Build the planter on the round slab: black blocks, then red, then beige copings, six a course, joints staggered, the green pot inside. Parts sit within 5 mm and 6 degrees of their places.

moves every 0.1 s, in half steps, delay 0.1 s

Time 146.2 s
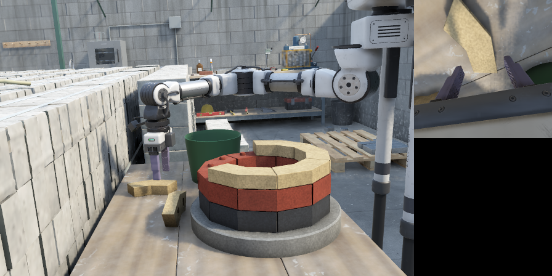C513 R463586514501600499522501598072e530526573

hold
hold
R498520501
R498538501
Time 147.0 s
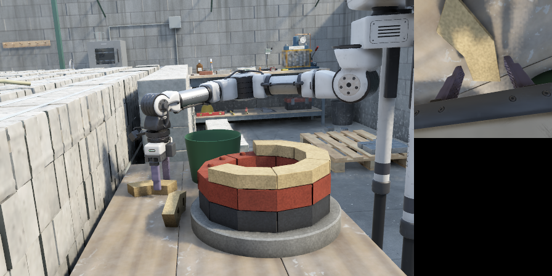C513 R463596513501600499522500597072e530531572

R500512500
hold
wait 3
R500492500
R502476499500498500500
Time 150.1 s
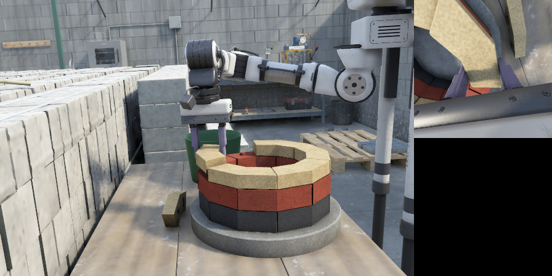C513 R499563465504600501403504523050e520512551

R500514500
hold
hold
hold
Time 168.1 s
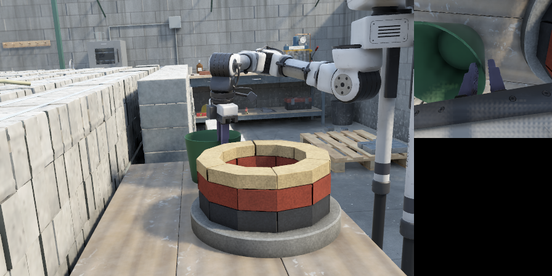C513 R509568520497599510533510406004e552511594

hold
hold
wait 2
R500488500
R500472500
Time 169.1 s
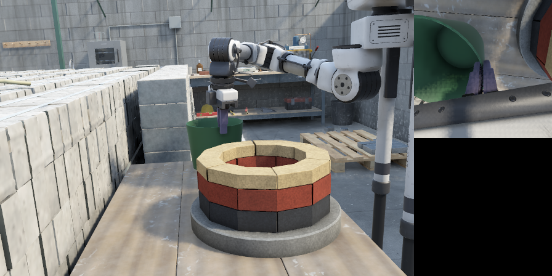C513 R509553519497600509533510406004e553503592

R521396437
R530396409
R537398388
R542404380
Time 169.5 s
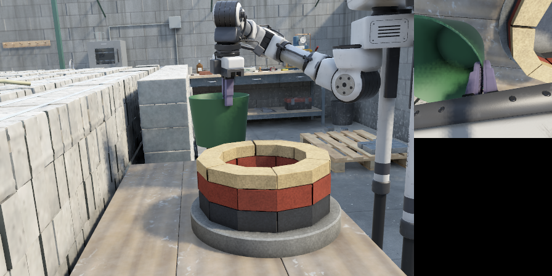C513 R514531502497599510533510406004e545489579

R544424374
R544446374e448466390
R542474375e447484388
R539496374e445504382
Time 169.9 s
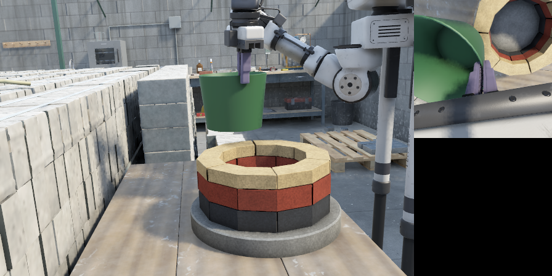C513 R523519475497599510533511406004e535480556

R540516376e453508381
R540528376e464508381
R540524385e469518383
R536514397e479520391
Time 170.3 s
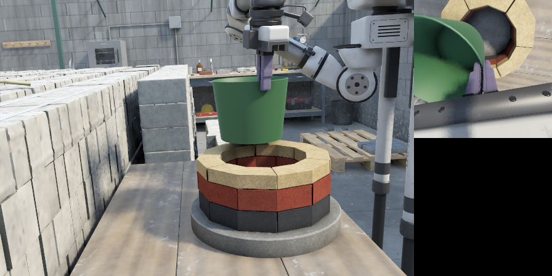C513 R531523450497599511533511406004e526483531

R524506424e493508423
R514502452
R507500480
hold
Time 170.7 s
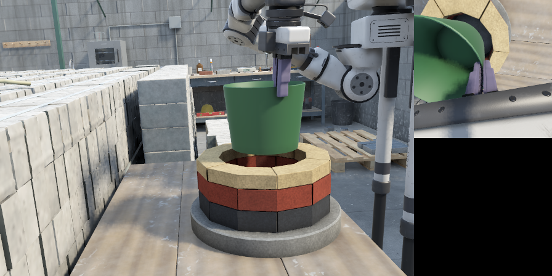C513 R535524438497599510533511406004e525484519

hold
R492514501502500499500
R487530501
R489552500
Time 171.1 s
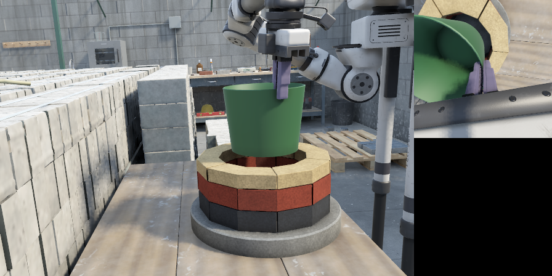C513 R534527438498599511533511406004e524485519

R496566500
R498578501
R498582501
R498580501
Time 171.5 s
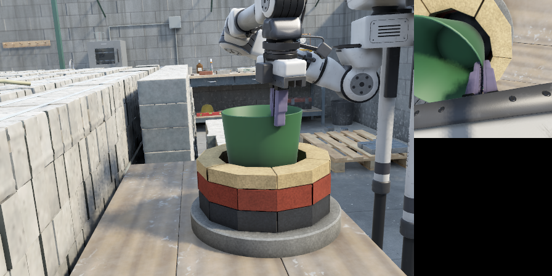C513 R533543438498599511533511406004e521492520

R500572500
R501556502
R500542500
R500528500
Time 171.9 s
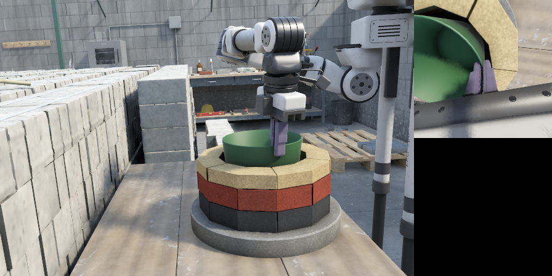C513 R533556438498599511533511406004e519498520

R500518500
R501510502
R500506500
R500502500
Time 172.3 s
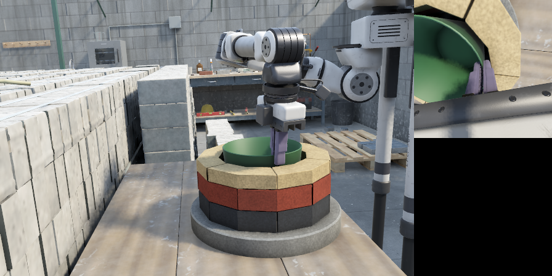C513 R533558438498599511533511406004e519500520

hold
hold
R500500500
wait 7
R500500500500500500518
hold
hold
hold
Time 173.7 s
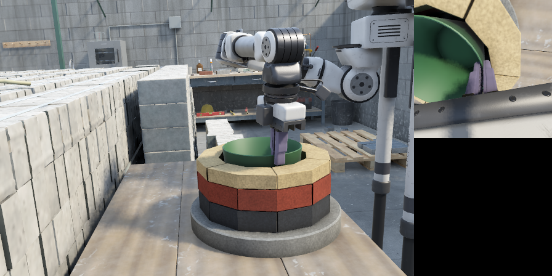C513 R533558438498599511533511406006e519500520

hold
hold
R500498500
R499488498
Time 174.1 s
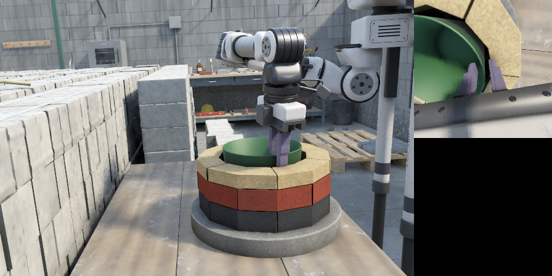C513 R533558438498599511533511406022e519499520

R501474497
R502452495
R507434497500500500540
R519424509500500500540
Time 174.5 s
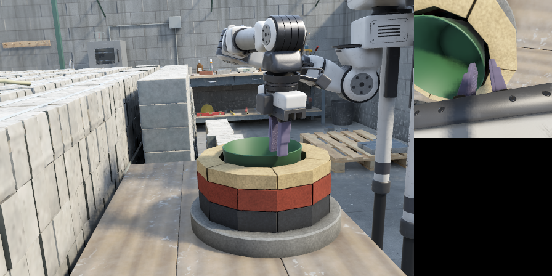C513 R534549437498599511533511406022e520495519

R530424524500500500540
R539434540500500500540
R544448546500500500540
R541466544500500500540
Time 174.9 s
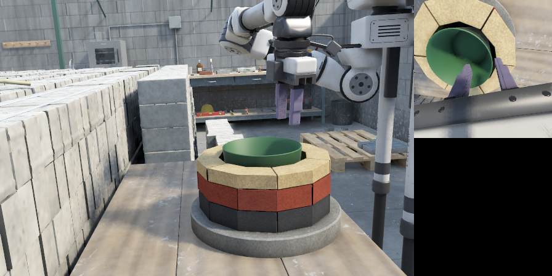C513 R541535445497599510533511406056e523488525

R529482533502500499540
R514492518502500499540
R504498505500500500540
R500500500500500500532
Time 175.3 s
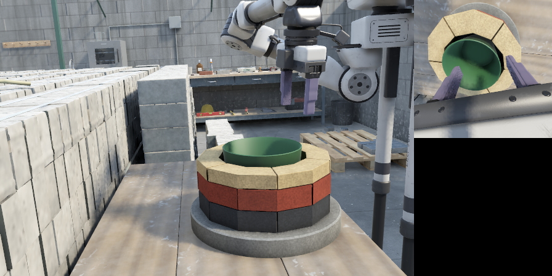C513 R545532449497599511533511406093e524487528

hold
hold
hold
hold
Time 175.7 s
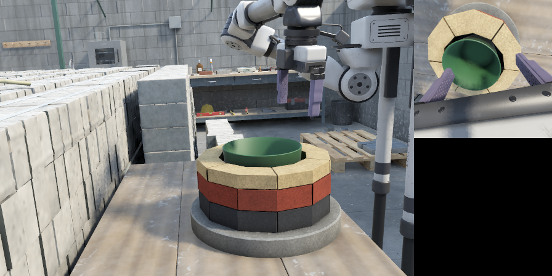C513 R545532449497599511533511406110e524487528

hold
hold
hold
hold
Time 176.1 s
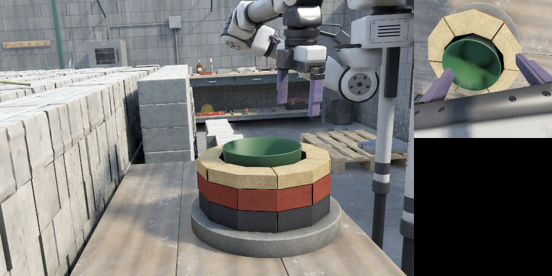C513 R545532449497599511533511406110e524487528

hold
hold
hold
hold
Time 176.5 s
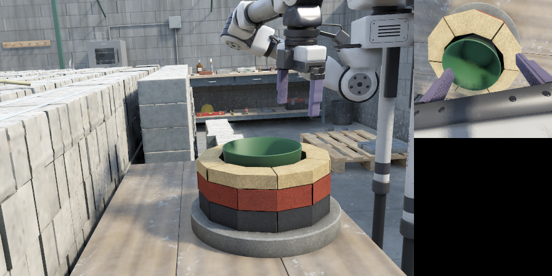C513 R545532449497599511533511406110e524487528

done
